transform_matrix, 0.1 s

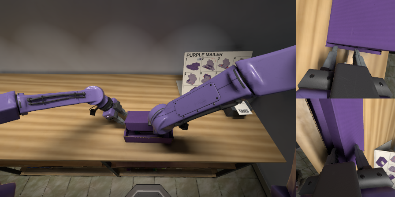R 414 -46 138, 42 -1 -91, 91 -2 42, 46. L 476 131 82, -1 -48 -88, -100 4 -1, 44. Base. Head 0 50. Camera 125 1 663, 64 0 -76, 0 -100 0
right matrix: 0.019 0.906 0.423 0.414 1.000 -0.019 -0.005 -0.046 0.003 0.423 -0.906 0.138; gripper: 0.046
left matrix: -0.033 -0.999 -0.012 0.476 -0.879 0.035 -0.476 0.131 0.476 -0.005 -0.879 0.082; gripper: 0.044
base: 0.000 0.000 0.000
head: 0.001 0.872

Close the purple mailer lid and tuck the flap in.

right matrix: 0.019 0.891 0.454 0.415 1.000 -0.019 -0.005 -0.046 0.004 0.454 -0.891 0.133; gripper: 0.045
left matrix: -0.033 -0.999 -0.017 0.476 -0.885 0.037 -0.464 0.130 0.464 -0.001 -0.886 0.075
